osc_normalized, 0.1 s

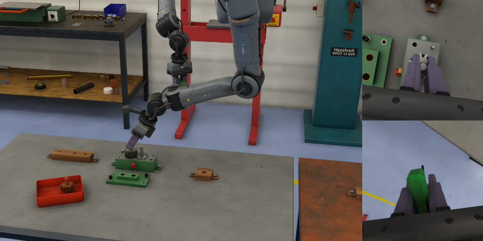R 225 -208 221, 0 0 -100, 85 52 0, 22. L 407 51 93, 51 -9 -85, -18 -98 0, 13. Base. Camera 165 1769 971, 3 -91 -41, -100 -3 0

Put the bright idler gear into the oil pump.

[0.000, 0.000, 0.000, 0.000, 0.000, 0.000, 0.99, 0.002, 0.000, -0.007, 0.000, 0.000, 0.000, 1.00, 0.000, 0.000, 0.000]
